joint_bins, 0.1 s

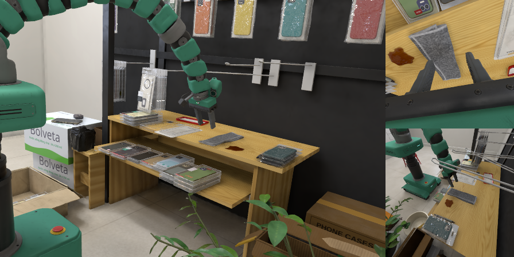R joints 9 23 10 16 4 9 -28, 734 -244 576, 38 -2 -92, 9 100 1, 58. Torso joints 118. Camera -264 -962 854, 76 60 -24, 63 -77 8

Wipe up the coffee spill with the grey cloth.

127 133 128 122 136 132 123 134 128
